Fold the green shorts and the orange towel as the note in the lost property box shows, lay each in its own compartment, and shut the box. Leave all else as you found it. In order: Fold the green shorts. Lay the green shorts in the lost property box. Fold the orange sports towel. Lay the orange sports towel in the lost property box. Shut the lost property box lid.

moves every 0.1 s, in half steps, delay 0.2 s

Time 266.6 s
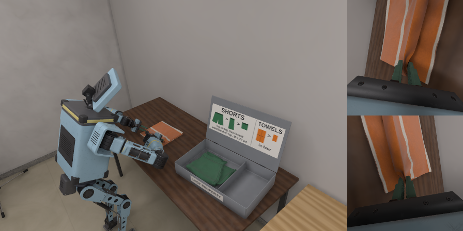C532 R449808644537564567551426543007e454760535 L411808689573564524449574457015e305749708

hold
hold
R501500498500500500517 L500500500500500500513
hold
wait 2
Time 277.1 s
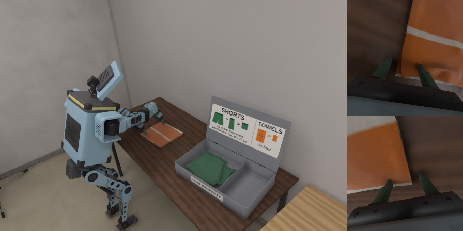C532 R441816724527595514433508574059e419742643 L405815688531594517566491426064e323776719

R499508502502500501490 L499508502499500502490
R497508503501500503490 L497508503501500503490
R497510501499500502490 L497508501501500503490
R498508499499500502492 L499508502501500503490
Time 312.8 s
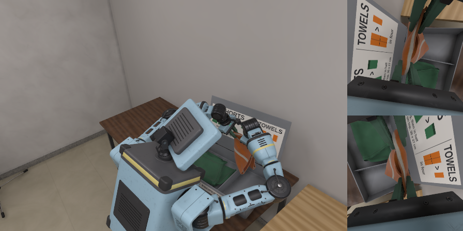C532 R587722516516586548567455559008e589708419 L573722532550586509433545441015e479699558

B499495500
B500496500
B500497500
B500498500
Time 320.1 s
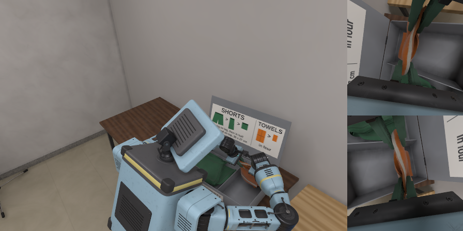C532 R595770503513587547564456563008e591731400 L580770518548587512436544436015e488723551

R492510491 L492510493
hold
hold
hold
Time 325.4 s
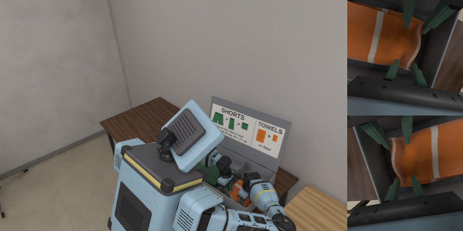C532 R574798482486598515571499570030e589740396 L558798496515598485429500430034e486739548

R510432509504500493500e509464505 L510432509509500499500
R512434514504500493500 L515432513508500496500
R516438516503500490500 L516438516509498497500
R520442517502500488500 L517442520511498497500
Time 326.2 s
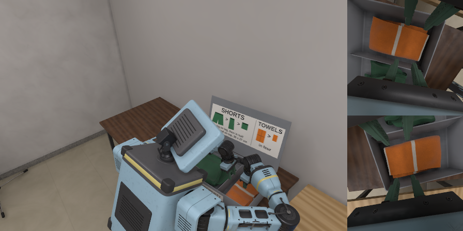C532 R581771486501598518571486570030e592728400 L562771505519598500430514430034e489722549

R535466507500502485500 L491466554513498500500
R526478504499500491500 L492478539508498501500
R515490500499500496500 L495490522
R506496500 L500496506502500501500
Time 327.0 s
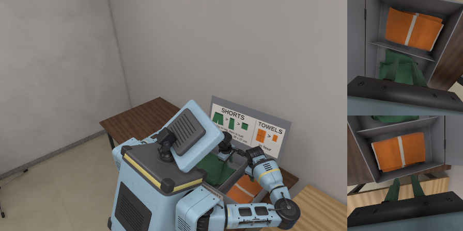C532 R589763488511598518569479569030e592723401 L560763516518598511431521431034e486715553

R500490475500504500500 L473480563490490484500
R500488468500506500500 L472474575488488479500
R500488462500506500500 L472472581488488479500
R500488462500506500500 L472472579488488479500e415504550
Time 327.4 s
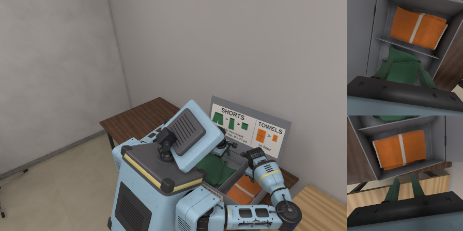C532 R589761483512598518571479567030e592723396 L556759529529596506438523425070e473716564

R501490463500506500500 L474472580486488479500
R500490462499506502500 L474470580486486479500
R499490464499504502500 L477470579486486479500
R499490464500504500500e494488460 L477472579488488479500
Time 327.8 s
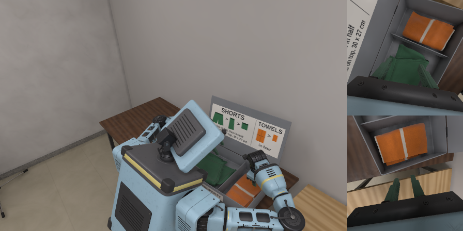C532 R589759474512598518574479563030e592722389 L550752547544590500449524417070e455718574

R500490462500506500500 L479472577488488479500
R500490462500506500500 L482472576488488479500
R500494462499506502500 L482474576485488481500
R500492462499506502500 L483470579486486479500
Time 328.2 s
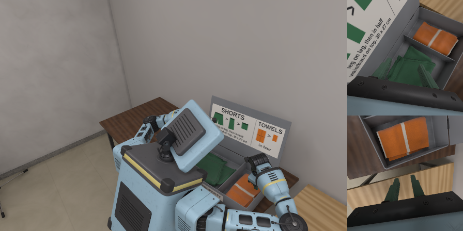C532 R589757466513598518577479560030e590720380 L546746564558582496461523411070e440721578

R500492460500506500500 L486470577488486479500
R500494460502504501500 L486470575488488479500
R500496460502504501500 L489470574486488477500e466506502
R500494462500506500500 L489472572486486477500e470506501
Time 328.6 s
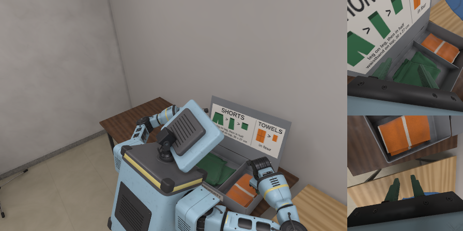C532 R589755457513597518579479557030e587719371 L542739581570571494473518405070e430723579

R500494462500506500500 L491470573486486477500e475506500
R500494460500506500500 L493470575486486477500
R498496460499506502500 L493470573486486477500
R498496460499506502500 L494470572486484477500
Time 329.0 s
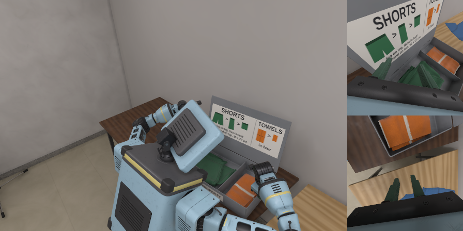C532 R589754449514597518582478553030e583718363 L540733597582557495486511402070e425725579

R499496458500506500500 L496470572485484476500
R499496458500506500500 L498470573485486476500
R499496458500506500500 L500470573486486477500
R499498458501506503500 L502472572486486477500
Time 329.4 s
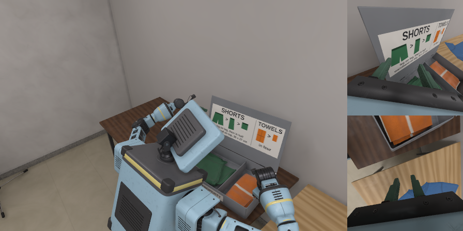C532 R588753439515597517584478550030e578717354 L539726613591541498498501400070e425727578

R499498458501506503500 L503470570486486477500
R498498460500506500500 L503470568486486477500
R498498468500504500500 L503476556489488482500
R499500477500504500500 L502484540492490487500
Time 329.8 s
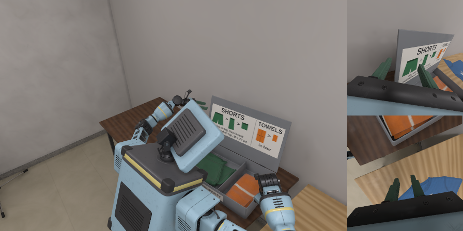C532 R588752430515597517587479545030e571715345 L540719629597525504507489401070e431729578

R500500487 L501490521496494492500
hold
hold
hold
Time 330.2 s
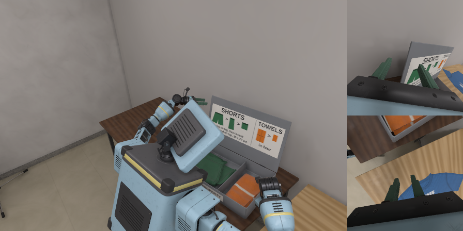C532 R588752427515597517587479544030e568715342 L540717634598519508511485402070e434729578

L506502494500500500494
L517502487
L526504483e505496497
L533504483
L534504486
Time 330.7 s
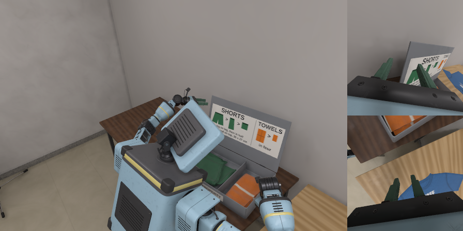C532 R588752427515597517587479544030e568715342 L543717632598519508511485402064e435729578

L535508488
L537506495
L537508501
L530506505
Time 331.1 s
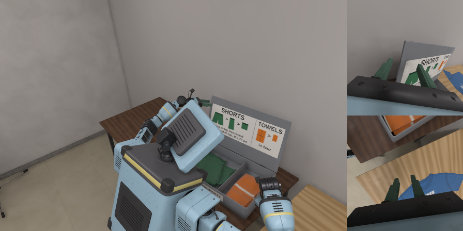C532 R588752427515597517587479544030e568714342 L550718629598519508511485402064e441729577

L522504505
L511502504
hold
hold
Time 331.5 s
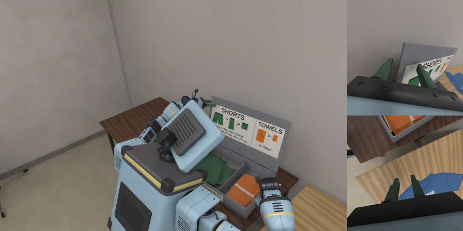C532 R588752427515597517587479544030e568714342 L556720630598519507510485402064e447728575

hold
L499498491503502497486
L494494479507502492500
L483492474510504489500
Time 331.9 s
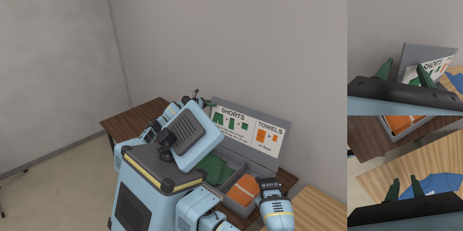C532 R588752427515597517587479544030e568714342 L556719629598518507510486402060e447729575

L474490471514508490500
L469490467516510490500
L469492467516508488500
L469494467516508490500
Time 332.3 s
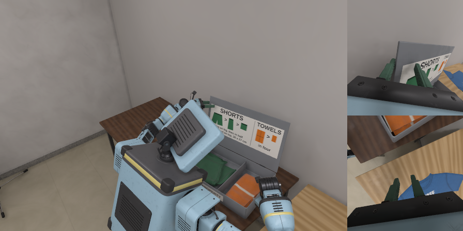C532 R588752427515597517587479544030e568714342 L551718624599510504505495400051e437735576

L469494467516508490500e458518499
L469494467516510490500
L469496467517510493500
L469498467517510493500
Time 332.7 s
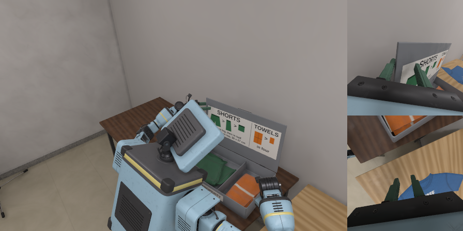C532 R588752427515597517587479544030e568714342 L544717617600502499499507400051e428740576

L468500469518510495500
L467502471518512495500
L467504473518512495500
L467508473518512495500
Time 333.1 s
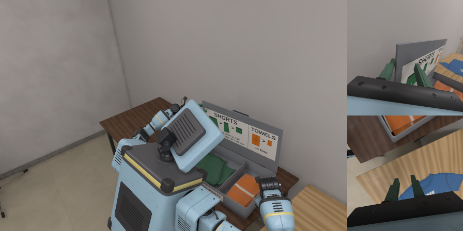C532 R588752427515597517587479544030e568714342 L536716610600498492492520402050e421744574

L467506473520510496500
L467508473520510498500e468506494
L467508473519510500500e466502493
L467510473519510500500e469504492
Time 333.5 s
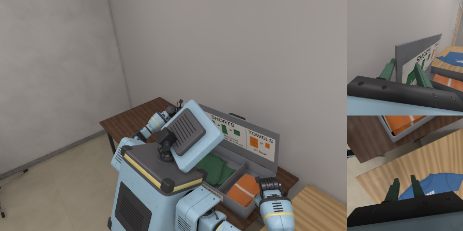C532 R588752427515597517587479544030e568714342 L529718604599497484486535407050e415747573

L467512473520510498500e469506492
L467516473521510499500e470508490
L469516473519508500500
L476512477515506500500
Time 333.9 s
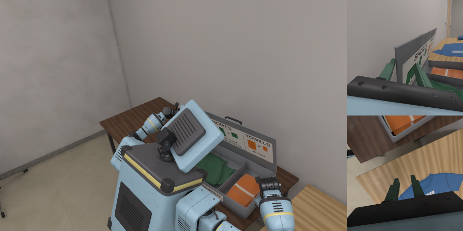C532 R588752427515597517587479544030e568714342 L522721598597500477480549415050e408748571

L484512484511506499500
L492506493506504500500
hold
L500498500
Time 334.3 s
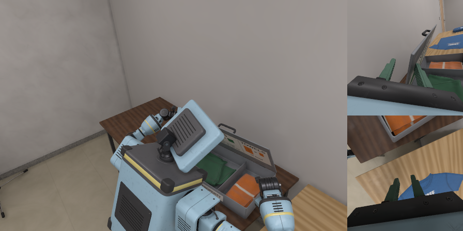C532 R588752427515597517587479544030e568714342 L518723594596502473477556420050e404749569

hold
L500500500
L494504494504502499500
L484512484511504499500
L476520477515504499500
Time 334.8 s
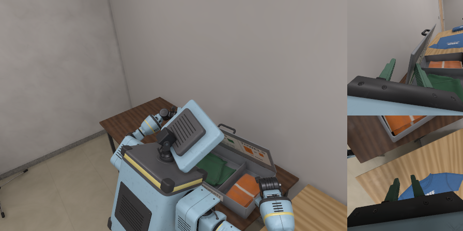C532 R588752427515597517587479544030e568714342 L517724594596502472476557421050e403749569

L469524471519506500500
L470526469521508500500e464500486
L469528471521508499500e465500485
L471530472520508498500e468504483
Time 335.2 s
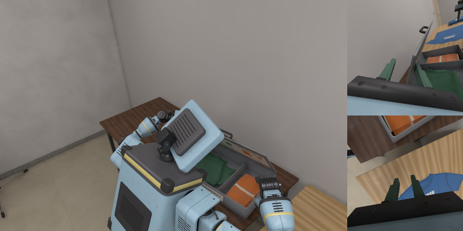C532 R588752427515597517587479544030e568714342 L511728588595506469473567431050e396750566

L473532472520506498500
L475534473519506500500
L474534475519504500500
L476536476520504498500
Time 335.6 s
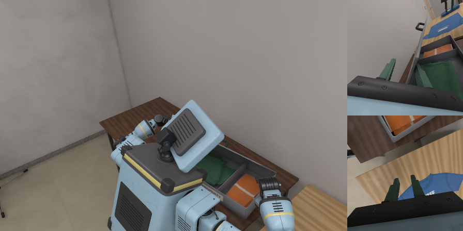C532 R588752427515597517587479544030e568714342 L505736582593510466471577443050e389751563

L476538476520504498500
L478538476519504500500
L480538477517504499500e475508479
L480540477517502499500e476510477
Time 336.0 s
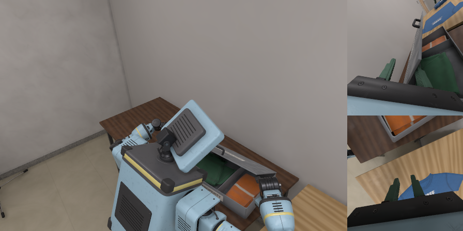C532 R588752427515597517587479544030e568714342 L500744577593514465471585456051e383753558

L481542479518502497500e479514474
L483542482518502497500e483518474
L485544482519502500500
L487546483517500499500
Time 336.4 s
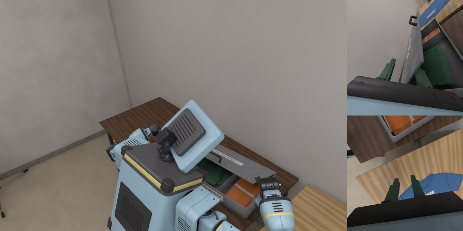C532 R588752427515597517587479544030e568714342 L495753572592517466471591469051e379756552

L487544483518500497500
L486544485518500497500
L487544487518500497500
L489546490516500497500e492520472
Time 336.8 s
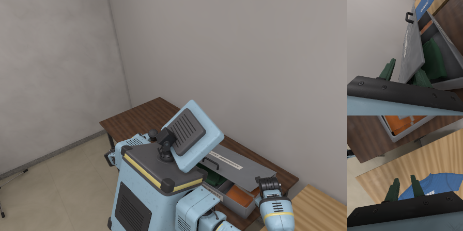C532 R588752427515597517587479544030e568714342 L492763569593521469473595482051e376761546

L489544490514500496500e494520473
L492538493512500495500e498520474
L495526496508500496500
L496514499504500499500
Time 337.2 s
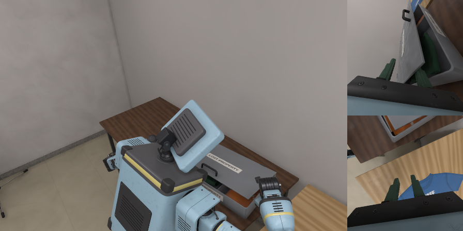C532 R588752427515597517587479544030e568714342 L490772567594521471476597493051e375766539

hold
L500498500500500500500
L500498500
hold
L498502499
L498508499503500499500
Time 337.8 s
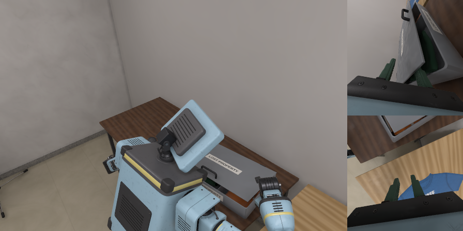C532 R588752427515597517587479544030e568714342 L490774567594521472477597494051e375767538

L496516499505500497500
L497520497505500497500
L497520497507502498500
L496520499507502498500
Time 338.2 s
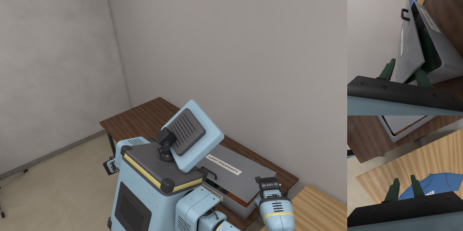C532 R588752427515597517587479544030e568714342 L489777566594520473478598497051e375770536

L497516501505500497500
L497510501
L498504499503500499500
hold
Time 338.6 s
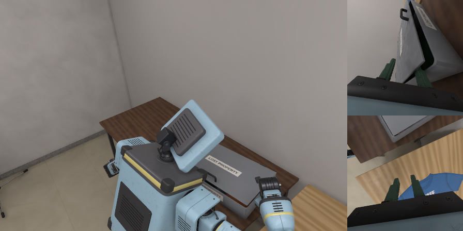C532 R588752427515597517587479544030e568714342 L489781566594519473480598501051e376772533

L500500500
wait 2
L496498501
L489496503
L484494505
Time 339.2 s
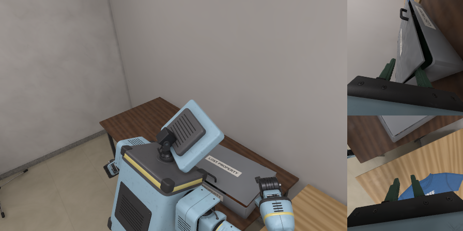C532 R588752427515597517587479544030e568714342 L488781566594519473480598502051e376772533

L479496506
L479496506
L479494506e493502489
L482496505e498508487
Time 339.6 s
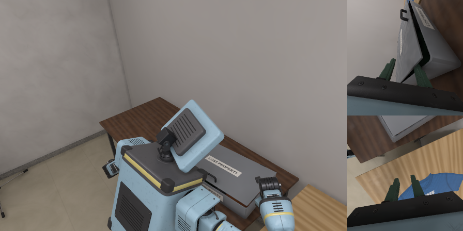C532 R588752427515597517587479544030e568714342 L484780568594519473480598502051e374771532

L486496504e502510488
Le502506492
hold
hold
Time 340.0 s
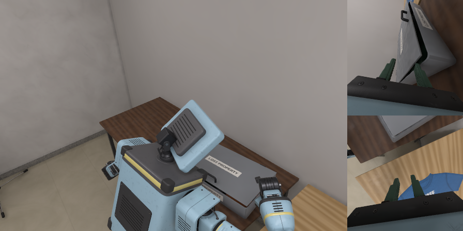C532 R588752427515597517587479544030e568714342 L481779568594519473480598502050e374773530

hold
R500500500500500500540 L490490505499500502540
R500500500500500500540 L482478511501500504500
R500500500500500500540 L474466517501500504500
R500500500500500500540 L468458521501500504500
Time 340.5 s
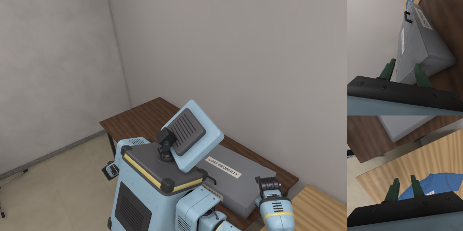C532 R588752427515597517587479544040e568714342 L480778569594520473479598502063e373771530

R500500500500500500528 L465456524501500504500
L465456523503500505500
L471464518503500505500
L481474513
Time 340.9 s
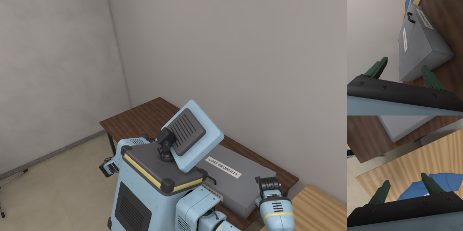C532 R588752427515597517587479544089e568714342 L473769574593524473476597503090e369766533

L491488508499502502500
hold
L500500500500500500500
hold
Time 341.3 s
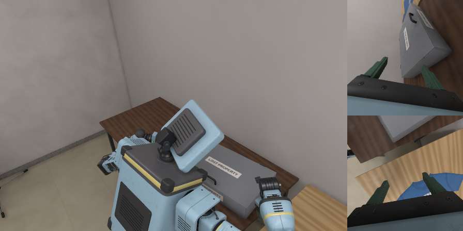C532 R588752427515597517587479544089e568714342 L469765576592527473473596504090e368763534

hold
hold
hold
hold
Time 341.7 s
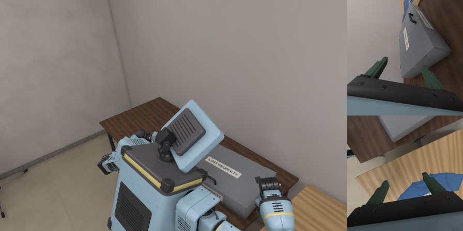C532 R588752427515597517587479544089e568714342 L469765576593526473474596504090e368764534

hold
hold
hold
hold
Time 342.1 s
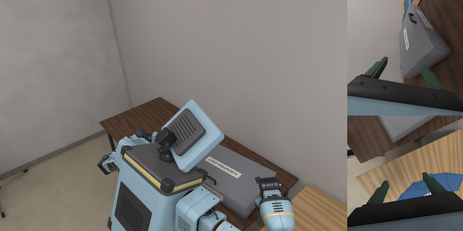C532 R588752427515597517587479544089e568714342 L469765576593526473474596504090e368764534

hold
hold
hold
hold
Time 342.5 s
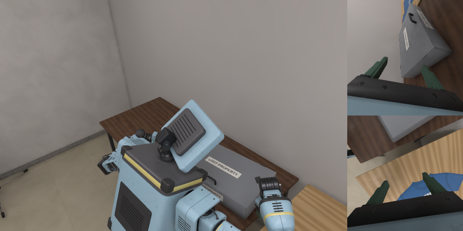C532 R588752427515597517587479544089e568714342 L469765576593526473474596504090e368764534

done
